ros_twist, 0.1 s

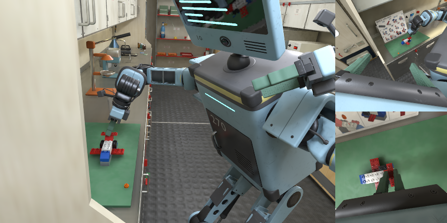R 479 -261 92, 35 -12 -93, -33 -94 0, 15. L 252 262 417, 64 -59 -50, -77 -53 -36, 110. Base. Camera 619 610 551, -38 -84 -39, -92 39 5

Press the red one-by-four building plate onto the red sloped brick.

right_twist: {linear: {x: 0.000, y: 0.000, z: -0.031}, angular: {x: 0.00, y: 0.00, z: 0.00}}
right_gripper: {position: 0.000}
left_twist: {linear: {x: 0.000, y: 0.000, z: 0.000}, angular: {x: 0.00, y: 0.00, z: 0.00}}
left_gripper: {position: 0.110}
cmd_vel: {linear: {x: 0.000, y: 0.000}, angular: {z: 0.00}}
